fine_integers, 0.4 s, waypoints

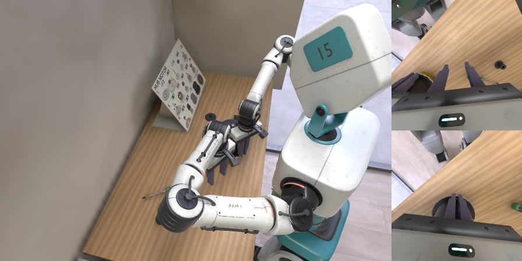R 327 -55 86, 0 0 -100, 42 91 0, 8. L 330 150 161, 0 0 -100, 22 98 0, 52. Base. Camera 54 625 1052, 40 -52 -75, -82 -57 -4
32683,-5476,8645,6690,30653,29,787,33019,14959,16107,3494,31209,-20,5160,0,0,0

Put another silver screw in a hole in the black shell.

32706,-5492,8606,6921,30671,-15,2286,33009,14959,16105,3476,31108,-43,5160,-46,5,-5
